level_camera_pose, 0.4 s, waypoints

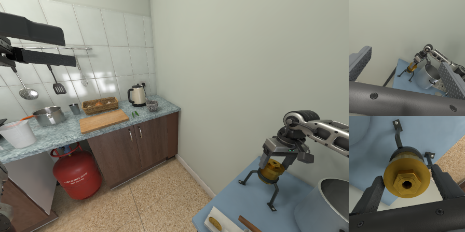R 393 392 314, 0 100 0, -100 0 4, 77. L -193 -4 230, 83 17 53, 56 -29 -78, 110. Base. Camera 556, 0 47 88, 100 0 0
R598598329500600500400500504077 L452499307583517553556471422110 B500500500

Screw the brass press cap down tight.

R598598329500600500400500504066
